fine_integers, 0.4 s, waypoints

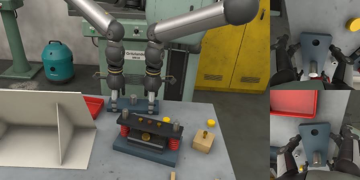R 424 -171 25, 0 0 -100, -96 -28 0, 79, tips 0 -49 145, 23 78 145, 0 48 147, -23 78 145. L 382 -28 26, 0 -1 -100, 96 28 -1, 79, tips 0 50 145, 23 -78 145, 0 -46 147, -23 -78 145. Base. Camera 1183 178 610, -80 -28 -53, -34 94 2
42362,-17106,2535,25052,-18872,-17,7885,0,-4879,14518,2303,7805,14527,0,4776,14716,-2303,7752,14476,38217,-2760,2551,18873,25067,-144,7887,0,5040,14512,2303,-7784,14480,0,-4617,14675,-2303,-7777,14486,0,0,0

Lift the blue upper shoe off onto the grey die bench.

42176,-17177,2558,25072,-18855,-80,8364,0,-5206,14601,2303,8005,14427,0,5117,14763,-2303,7952,14376,38217,-2760,2751,18863,25075,-125,8323,0,5309,14496,2303,-7748,14495,0,-4903,14686,-2303,-7774,14484,25,-12,0
